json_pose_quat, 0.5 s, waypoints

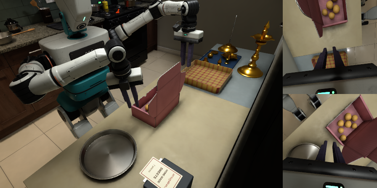R 498 -45 137, 2 19 -98, 72 68 14, 22. L 526 317 187, 6 -2 -100, -100 -1 -5, 23. Camera 923 -416 613, -56 56 -60, 73 68 -5
{"right": {"position": [0.498, -0.045, 0.137], "rotation": [0.029, -0.388, -0.917, -0.090], "gripper": 0.022}, "left": {"position": [0.526, 0.317, 0.187], "rotation": [0.011, -0.710, 0.704, -0.028], "gripper": 0.023}}

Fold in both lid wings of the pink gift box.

{"right": {"position": [0.564, -0.073, 0.139], "rotation": [0.128, -0.617, -0.765, -0.135]}, "left": {"position": [0.550, 0.292, 0.171], "rotation": [0.003, -0.730, 0.683, -0.007]}}
